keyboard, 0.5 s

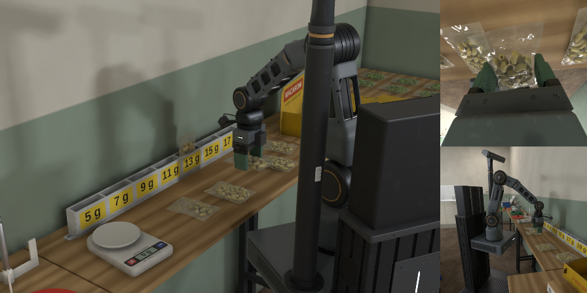R 83 684 1505, 0 100 -1, 55 0 83, 70. Base. Camera 758, 0 39 92, 100 0 0

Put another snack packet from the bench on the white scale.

> a85 r7 s84 i1 e25 x1
